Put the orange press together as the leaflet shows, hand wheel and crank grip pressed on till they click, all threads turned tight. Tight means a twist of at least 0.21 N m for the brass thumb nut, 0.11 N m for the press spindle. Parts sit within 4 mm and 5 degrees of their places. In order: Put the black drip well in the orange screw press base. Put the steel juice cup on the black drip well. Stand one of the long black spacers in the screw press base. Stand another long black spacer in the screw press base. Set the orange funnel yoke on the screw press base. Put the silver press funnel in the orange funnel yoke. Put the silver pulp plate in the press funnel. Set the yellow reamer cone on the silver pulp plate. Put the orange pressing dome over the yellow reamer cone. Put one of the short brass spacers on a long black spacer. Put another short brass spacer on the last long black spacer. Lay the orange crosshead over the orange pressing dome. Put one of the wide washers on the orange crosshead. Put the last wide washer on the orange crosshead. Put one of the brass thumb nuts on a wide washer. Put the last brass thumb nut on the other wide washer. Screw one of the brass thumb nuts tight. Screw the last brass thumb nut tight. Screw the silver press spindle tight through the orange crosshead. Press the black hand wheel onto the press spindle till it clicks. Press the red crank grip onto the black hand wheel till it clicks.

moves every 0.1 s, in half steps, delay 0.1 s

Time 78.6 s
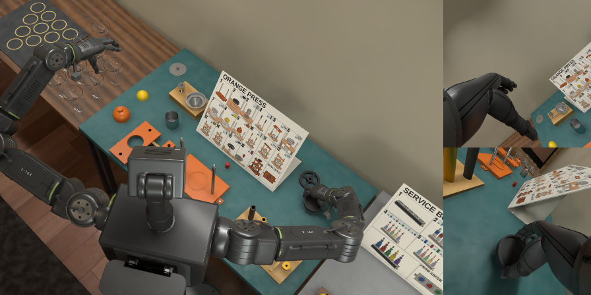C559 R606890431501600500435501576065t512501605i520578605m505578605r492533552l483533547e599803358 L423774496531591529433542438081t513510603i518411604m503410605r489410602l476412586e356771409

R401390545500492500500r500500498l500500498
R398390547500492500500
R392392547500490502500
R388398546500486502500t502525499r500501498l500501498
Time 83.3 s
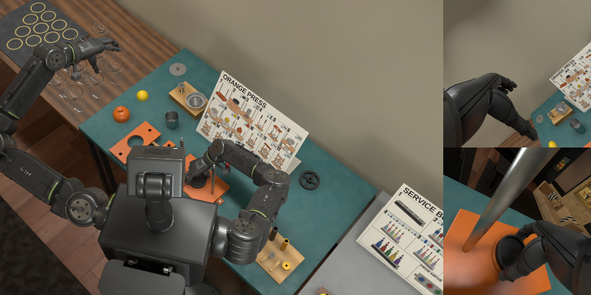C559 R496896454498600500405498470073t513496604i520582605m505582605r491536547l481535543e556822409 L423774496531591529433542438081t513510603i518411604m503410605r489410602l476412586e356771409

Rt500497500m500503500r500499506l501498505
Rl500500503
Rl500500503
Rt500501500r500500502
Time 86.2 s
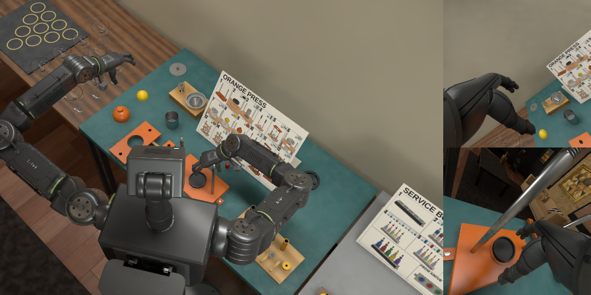C559 R507879455493600501401494489081t513493604i520586605m505586605r491533555l482532550e571814403 L434798503521595525440532426075t513504604i520417605m505416605r491467555l482467550e360771415

R596404500499550514500 L559640535487476509500e580496585
R597404502499552516500 L559642535487476509500
R597406502501552516500 L559642537487476509500
R597406502501550516500 L559642537487474509500
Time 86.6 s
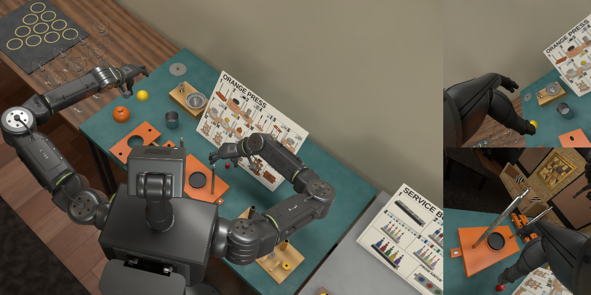C559 R522864456486599504402486516081t513493604i520586605m505586605r491533555l482532550e585807392 L443820509513597519449523417076t513505604i520417606m505416605r491467555l482467550e369771425

R597404502503550514500 L561642537487474509500
R597404502503550514500 L561642537487474507500
R597404502505552514500e539458422 L561642537487476507500e631562573
R596404500507550513500e534458425 L559642537487476507500e638568566
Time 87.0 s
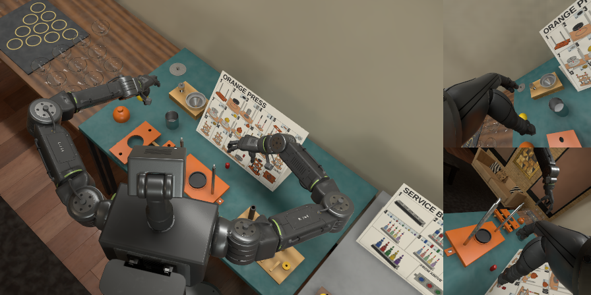C559 R537850457481598510411478540081t513493604i520586605m505586605r491533555l482532550e594800379 L452841515506599512459514410076t513505604i520417606m505416605r491467555l482467550e382777437

R596406500507550513500e528458427 L559642535487476507500e645574556
R594406500509550511500 L559640533486476505500
R592406500509550511500 L557636531486476505500
R592404500509552511500 L546624524488478505500
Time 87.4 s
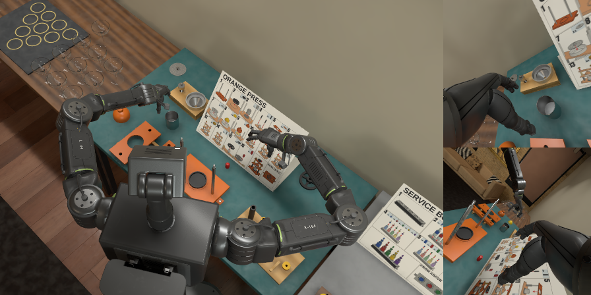C559 R552835458478595520427470561081t513493604i520586605m505586605r491533555l482532550e600793366 L462862520502600504470505405076t513505604i520417606m505416605r491467555l482467550e400786445

R592404500511550509500 L531604513
R590406500511550509500 L516576505496490502500
R588408498511548507500
R576416499511544507500
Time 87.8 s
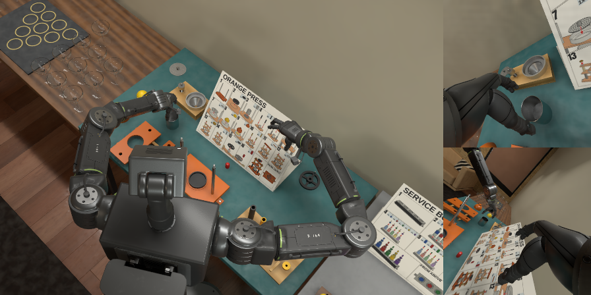C559 R567821459480593531447463576081t513493604i520586605m505586605r491533555l482532550e602788355 L467878523500600499477499403076t513505604i520417606m505416605r491467555l482467550e416799447

R562430499508536505500
R542452500506526503500 L497502494
R524472500504516502500
hold
